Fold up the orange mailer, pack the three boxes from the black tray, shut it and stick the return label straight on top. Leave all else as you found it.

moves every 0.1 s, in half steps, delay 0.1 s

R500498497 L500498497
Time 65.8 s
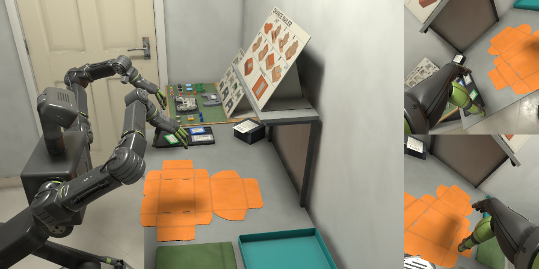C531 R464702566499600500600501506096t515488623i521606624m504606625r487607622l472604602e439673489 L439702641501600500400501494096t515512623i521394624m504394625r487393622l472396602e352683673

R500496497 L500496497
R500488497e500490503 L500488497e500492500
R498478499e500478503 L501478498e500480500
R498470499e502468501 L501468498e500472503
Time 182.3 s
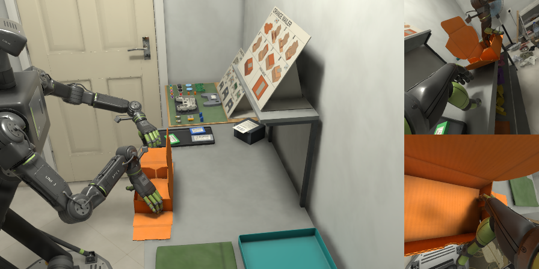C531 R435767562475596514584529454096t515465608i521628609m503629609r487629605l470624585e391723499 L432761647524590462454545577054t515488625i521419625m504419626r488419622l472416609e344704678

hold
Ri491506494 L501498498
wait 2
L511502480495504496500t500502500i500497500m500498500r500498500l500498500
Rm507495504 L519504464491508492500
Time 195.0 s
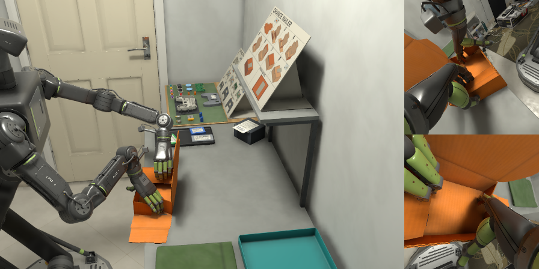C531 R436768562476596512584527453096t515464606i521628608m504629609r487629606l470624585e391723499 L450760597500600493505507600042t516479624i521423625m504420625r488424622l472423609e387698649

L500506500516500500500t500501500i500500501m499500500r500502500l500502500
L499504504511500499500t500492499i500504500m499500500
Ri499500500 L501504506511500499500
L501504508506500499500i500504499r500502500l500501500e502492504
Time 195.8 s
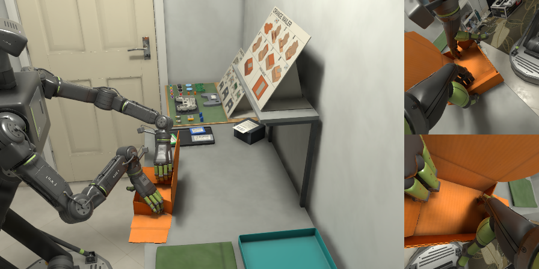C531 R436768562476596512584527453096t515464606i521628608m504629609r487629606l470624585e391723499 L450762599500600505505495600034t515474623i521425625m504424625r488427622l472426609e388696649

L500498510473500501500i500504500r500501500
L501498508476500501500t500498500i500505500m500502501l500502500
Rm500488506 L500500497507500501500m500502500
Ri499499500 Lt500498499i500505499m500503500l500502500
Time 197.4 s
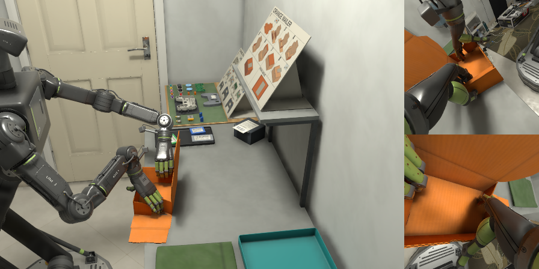C531 R436768562476596512584527453096t515464606i521628609m504628610r487629606l470624585e391723499 L450762601500600492504508600016t516464622i521433625m504432624r488431622l473433609e386699650

Rt502505503 Lt501490497i500507499m500502500r500502499l500501500
Ri499499500 Lt501490497i500507499m500503500r500502499l500502500
Lt501489496i500508498m500503499l500503500
Lt501488495i499508497m500503499r500501500
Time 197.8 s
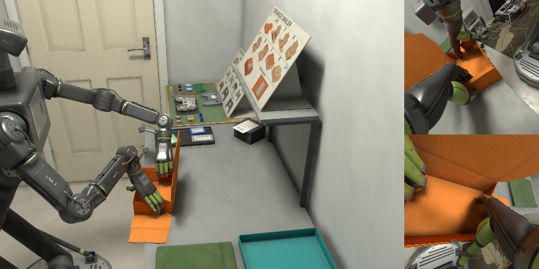C531 R436768562476596512584527453096t515464606i521628609m504629610r487629606l470624585e391723499 L450762601500600496504504600010t516461622i521437625m504435624r488433621l473434609e386698650

Lt501486495i499508497m500503499l500502500
Lt501486495i499508498r500501500
Lt501486495m500502500
R494516492505500509500m501488506 Lt502484493i500509497m500503499r500501500l500501500
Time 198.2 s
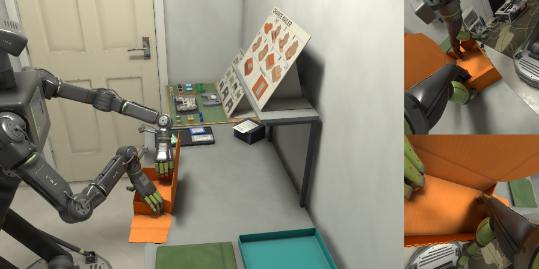C531 R436768562476596512584527453096t515464606i521627608m504629610r487629606l470624585e391723499 L450762602500600496504504600005t515459621i520439624m504438623r488434621l473437609e386698650

R493508486509496502500t502504503 Lt502483493i500511497m500504499r500501500l500502500
R492502481511490499500t501504503i499500500 Lt502482492i500511496m501505499r500501500
R491498477510486500500i499501500 Lr500501500
R488498477508484499500t499502502m501495503 Lt502481492i500512496r500501500l500502499
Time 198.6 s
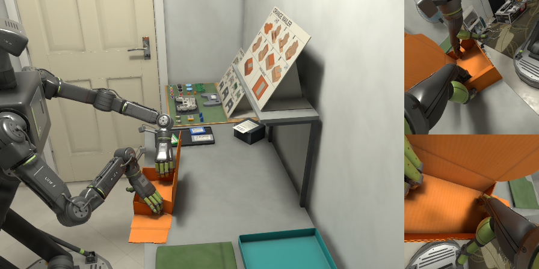C531 R436767561478596515587526458096t517466608i521627609m504623613r487629606l470624585e389724495 L450762601500600495504505600004t515459622i521440625m504439624r488436621l473438610e386698650

R487496479508482496500t498500500m501499501 Lm500505498r500501500
R488494480508482496500t498498499m501502500 Li499512496r500501500
R491492480508482496500m502503499 Lr500501500
R494484482505486494500t500498499m503504498
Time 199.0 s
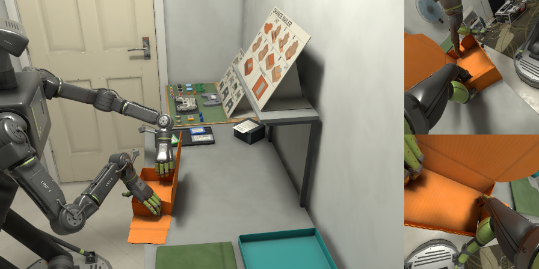C531 R434767556479596516592525469096t515468609i521628609m503620615r487629606l470624585e386723486 L450762601500600495505505600004t516458622i522440625m504439624r488437621l473438609e386698650

R497470487502490488500m503505497
R498460493499496486500i498500499m504506497
R497456497498500483500m505505498
R496456502498500483500m505506497
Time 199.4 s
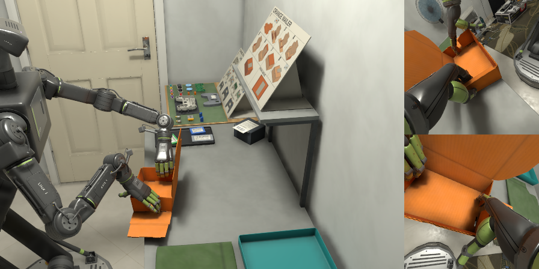C531 R434762553484597516596519478096t515466608i523628609m501622613r487629605l470624585e386722480 L450762601500600495505505600004t515459622i521440625m504439624r488437621l473439609e386698650

R495458503498502483500i495501499m506507497
R492462509498498480500t500504504i496497503m506499503r501495504l501495505 Lt502479491m500505499r500501500
R490468518495486475500m507497504r502495504e510494500
R489474522492480472500t500510508i496489509m507487509r502488509l502490510e511492499
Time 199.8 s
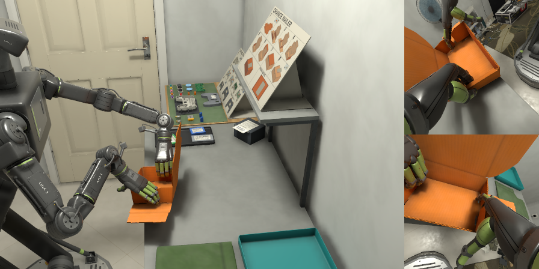C531 R433753553496599512597507476096t515466609i525627609m497627611r485629606l470623586e386721481 L451762601500600495504505600005t515460623i521441624m504440623r488438621l473440609e386698650

R488476524492476472500t500511507i496488509m507491506r502489509 Lt502476489i500510497r500501500
R487476525493476474500i495487509m508486509r503489508l501491508
R488480518492478475500t500505503i499487507m501489507r501488507l500490508 Li500514496m500506498r500501500
R487482525490478474500t500503502i500486506m500488505r500487505l500490507 Lt502480491i499515495m500508497
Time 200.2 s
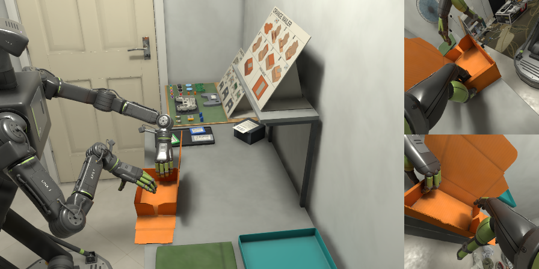C531 R432748558514599506599486492096t515478617i521614620m504615620r487616616l472612596e389720482 L450762601500600495504505600004t516458622i521439625m504439625r488439621l473440609e386698650

R488484537490480474500t500504502i500487503m500488502r500488504
R488490555493488476500t500506504i500491502m500488501r500490502l501491505
R488502571498496480500t500508504i500494500m500495500l500491504e508514566
R489508579500502484500t500511504i500495500m500490500r500488500l500491504e505516579
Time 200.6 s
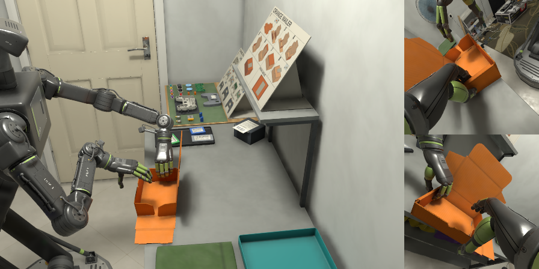C531 R430745566533594502594467507096t515483621i521598625m504599625r487601622l472601604e390721487 L450762601500600495505505600003t516458623i521439626m504440625r488439621l473440609e386698650

R490510582501504486500t500512503i500496500m500495500l500498501e498516584
R490512582500504487500t500509501i500495500m500489500r500489500l500493502e493512585
R492514579500502487500t500512500i500495500m500495500r500496500e491506580
R501526574500502490500t500511500i500495500m500495500r500496500e490504572
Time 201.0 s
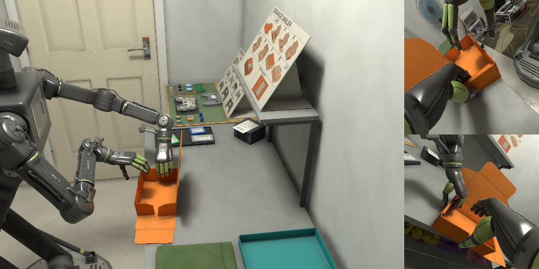C531 R429747584543590501590457505080t515496625i521592625m504590625r488589622l472593608e389724505 L450762601500600495505505600003t516458623i520439626m503440625r488439621l473440609e386698650

R517540561502502494500t500510500i500495500m500497500l500498500e491500558
R519536539t500504500i500496500
R510518516t500499500i500499500m500499500 Lt501480491i500515494m501508496r500502500
Rt500504500i500497500m500498500
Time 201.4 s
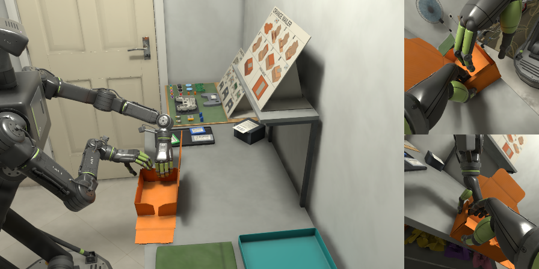C531 R431754598548588501588452503063t515508625i521586625m504585625r488585622l472587609e387725518 L450762601500600495505505600003t516458623i520439626m503440625r488439621l473440609e386698650

Rt500502500i500499500m500500499
Rt500505500i500497500m500499500
Rt500500499i500501500m500501500
Rt500499500i500501500
R497496497i500501500
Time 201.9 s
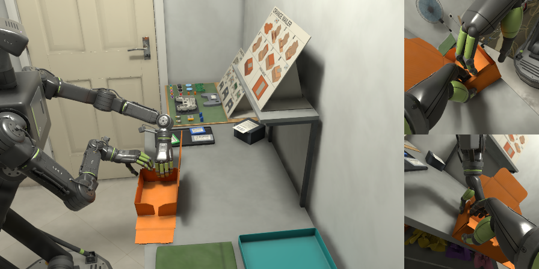C531 R431755598547588501588453503058t515511624i521583625m504584625r488585622l472587609e387725518 L450762601500600495504505600003t516458623i521439625m504440624r488440621l473440609e386698650

R494496498
hold
hold
hold
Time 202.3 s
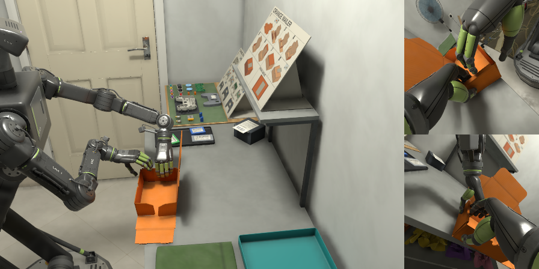C531 R431755598547588501588453503061t515509625i521585625m504584625r488585622l472587609e387725518 L450762601500600495504505600003t516458623i521439625m504440624r488440621l473440609e386698650

R501500493500492497500
R502502488501486493500
R500506490501490496500
R500510497501496498500
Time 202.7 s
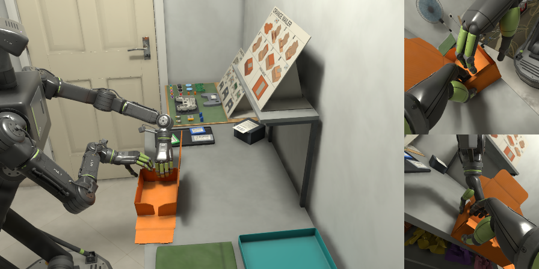C531 R431755597550587504586450509061t515509625i521585625m504584625r488585622l472587609e388725515 L450762601500600495504505600003t516458623i521440625m504440624r488440621l473440609e386698650

R498514499
R498514499
R498516499
R500520497i501497500
